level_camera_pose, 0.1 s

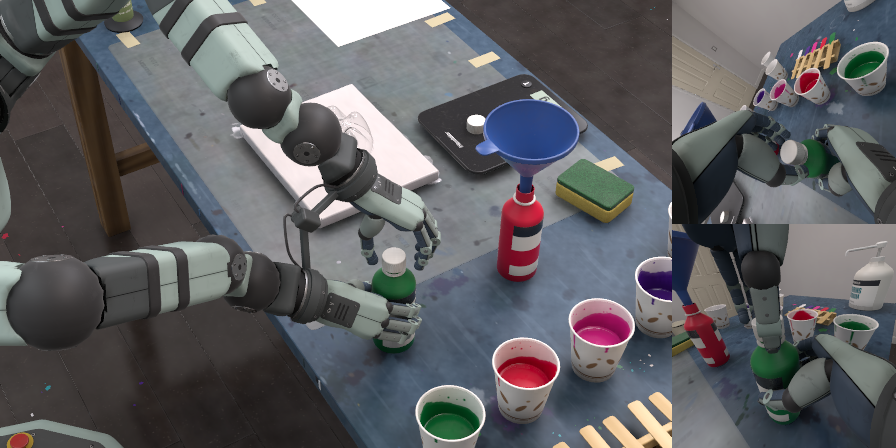R 41 1030 945, 53 58 62, 75 1 -66, 45, tips 12 9 105, 18 65 105, 4 67 105, -11 66 102. L 42 956 946, 0 100 0, -100 0 9, 43, tips 13 -11 104, 18 -67 106, 4 -67 105, -10 -67 102. Camera 1104, -2 69 73, 100 3 0
R510758486553558562575501434045t500500500i500500500m500500500r500500500 L510739487500600500400500509043t500500500i500500500m500500500r500500500

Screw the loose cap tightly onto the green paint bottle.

R510758486553558562575501434030t500540487i499477494m500486496r501494499 L510739486500600500406500465043
